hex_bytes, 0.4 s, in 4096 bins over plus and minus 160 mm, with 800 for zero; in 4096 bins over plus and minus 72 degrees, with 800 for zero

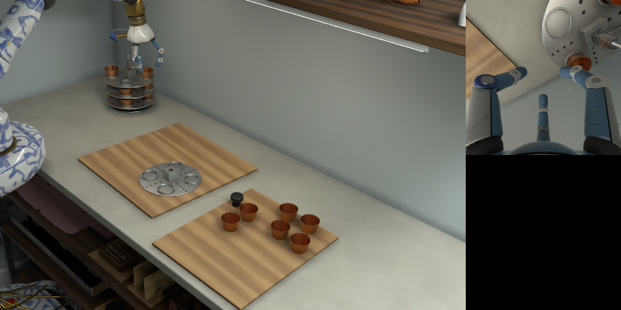R -276 725 1852, 13 99 3, 36 -8 93, 61, tips 0 -39 146, 33 19 147, -33 19 146. Base. Camera 917, 2 50 86, 100 -4 0

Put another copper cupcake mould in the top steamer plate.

4DA4847F57F17FB86791C800800800800800800800800800800800800
